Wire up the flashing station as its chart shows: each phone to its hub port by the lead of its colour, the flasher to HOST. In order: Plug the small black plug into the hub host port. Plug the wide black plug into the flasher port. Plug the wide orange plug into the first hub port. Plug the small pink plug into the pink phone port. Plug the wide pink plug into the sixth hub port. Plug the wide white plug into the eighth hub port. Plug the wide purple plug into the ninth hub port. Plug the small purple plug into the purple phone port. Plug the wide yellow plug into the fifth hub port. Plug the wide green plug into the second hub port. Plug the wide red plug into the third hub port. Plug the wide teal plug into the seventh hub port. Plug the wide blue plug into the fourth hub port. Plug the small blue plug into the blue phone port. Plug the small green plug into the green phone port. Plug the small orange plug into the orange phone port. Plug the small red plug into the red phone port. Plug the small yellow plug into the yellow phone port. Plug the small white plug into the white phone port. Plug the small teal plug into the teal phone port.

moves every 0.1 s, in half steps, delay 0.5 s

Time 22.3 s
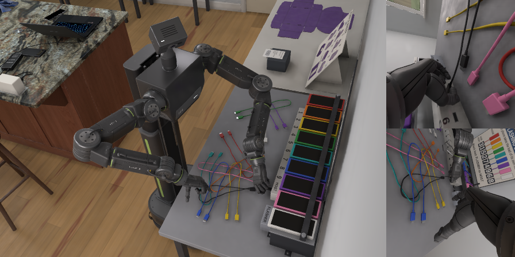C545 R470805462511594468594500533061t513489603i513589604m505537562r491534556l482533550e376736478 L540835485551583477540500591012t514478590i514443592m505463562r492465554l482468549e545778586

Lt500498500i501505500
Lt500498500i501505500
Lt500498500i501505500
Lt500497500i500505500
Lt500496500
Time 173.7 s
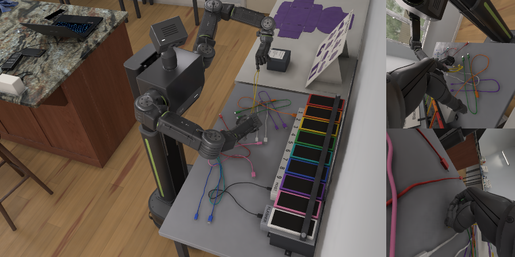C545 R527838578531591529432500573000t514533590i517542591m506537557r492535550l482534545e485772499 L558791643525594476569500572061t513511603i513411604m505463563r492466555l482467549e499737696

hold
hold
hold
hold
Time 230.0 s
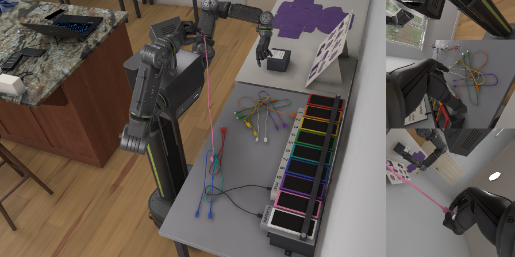C545 R490664526598500518482500598001t516528591i516546591m506538553r491536546l481535542e424723467 L560786647532591475568496573061t513511603i513411604m505463563r492466556l482467550e495736697

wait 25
R494498495500514497500
R490498490501528493500
R487496484500546487500
R482496481500558484500
R482496478498564483500e422480518
R483496476496566482500e429476523
R486496476495566481500
R486496476492566478500
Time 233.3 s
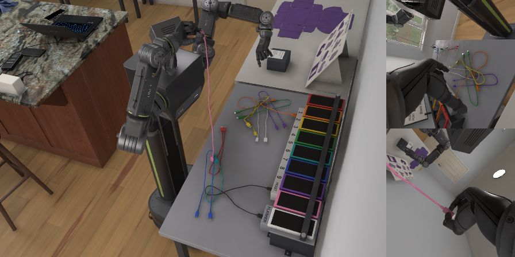C545 R490663524600497505495500600001t516528591i516546591m506538553r491536546l481535542e419722467 L560786646532592475568496573061t513511603i513411604m505463563r492466556l482467550e495736697

R486496476489566476500
R486496476485564473500
R486496476481562472500
R487496477478562473500
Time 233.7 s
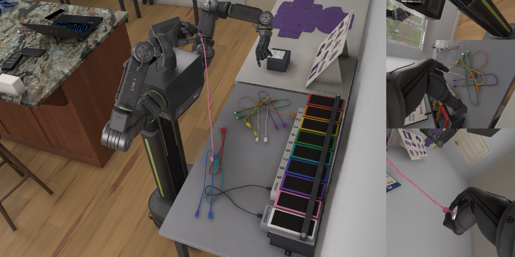C545 R487663519594487469531501595001t515528591i516546591m506538553r491536546l481535542e408719470 L560786647532591475568496573061t513511603i513411604m505463563r492466556l482467550e495736697

R487496477474562475500
R489496479473560476500e508468519
R489496481475554480500e508470519
R490498484478544486500
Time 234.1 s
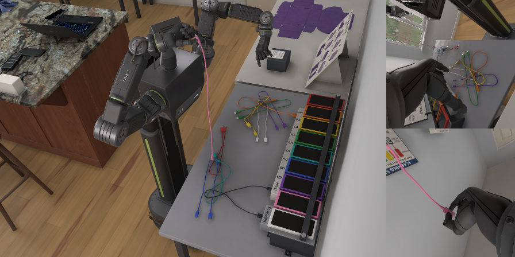C545 R485662514575471440563501578001t515529591i516546591m506538553r491536546l481535542e404715473 L560786647532591475568496573061t513511603i513411604m505463563r492466556l482467550e495736697

R491500488486528492500
Rt502523477i503482490
R495500496498506499500t501520481i502487494m500500499l500501500
Rt500516486i501491497m500501498r500501499l500501499
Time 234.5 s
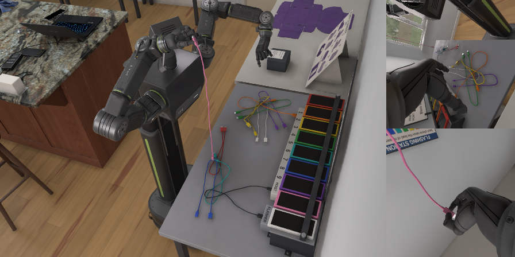C545 R483660510546453425585501552001t515529591i516546591m506538553r491536546l481535542e405710476 L560786647532591475568496573061t513511603i513411604m505463563r492466556l482467550e495736697

Rt500513488i501493497m500500499
Rt501513489i502492496l501500500
Rt501512490i502490495r500500501
hold
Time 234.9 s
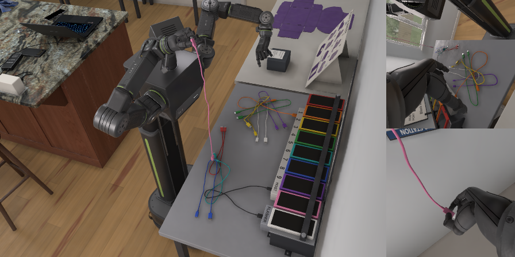C545 R482660509535447423591500542001t515529591i516546592m506538553r491536546l481535542e406709477 L560786647532591475568496573061t513511603i513411604m505463563r492466556l482467550e495736697

hold
Rt502510494i502487493m500500501
hold
hold
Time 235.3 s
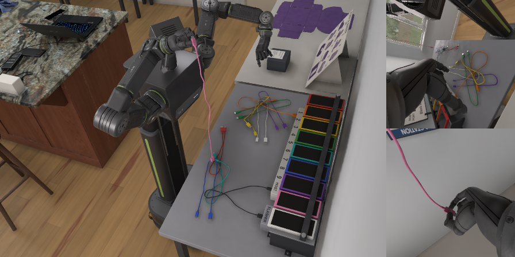C545 R482660509535447423591500541001t514530588i517549594m506538552r491537546l481536542e406708477 L560786647532591475568496573061t513511603i513411604m505463563r492466556l482467550e495736697

hold
hold
hold
hold
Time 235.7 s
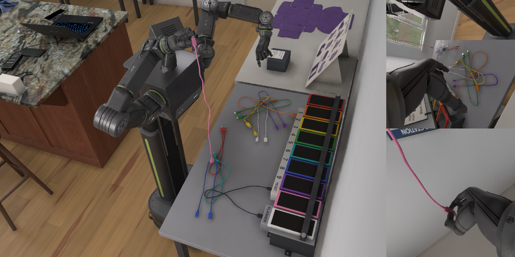C545 R482660509535447423591500541002t513530588i515549594m506538552r491537547l481536542e406708477 L560786647532591475568496573061t513511603i513411604m505463563r492466556l482467550e495736697

hold
hold
hold
hold
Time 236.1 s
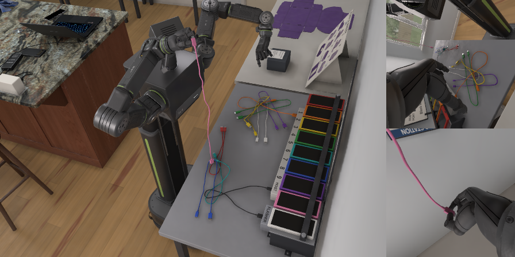C545 R482660509535447423591500541002t513529588i515549594m506538553r491537547l481536542e406708477 L560786647532591475568496573061t513511603i513411604m505463563r492466556l482467550e495736697

hold
hold
hold
Ri503488492
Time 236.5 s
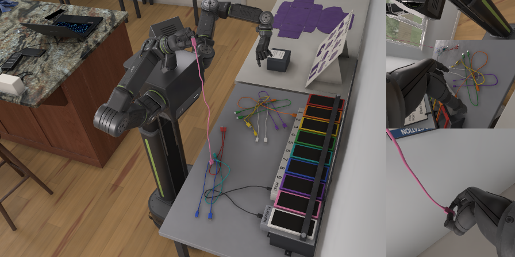C545 R482660509535447423591500541002t513529588i515549594m506538553r491537547l481536542e406708477 L560786647532591475568496573061t513511603i513411604m505463563r492466556l482467550e495736697

hold
hold
hold
hold
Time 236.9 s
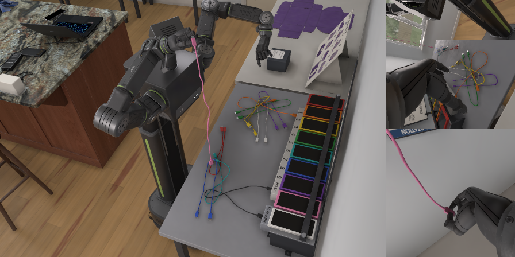C545 R482660509535447423591500541002t513529588i515549594m506538553r491537547l481536542e406708477 L560786647532591475568496573061t513511603i513411604m505463563r492466556l482467550e495736697

hold
hold
hold
hold
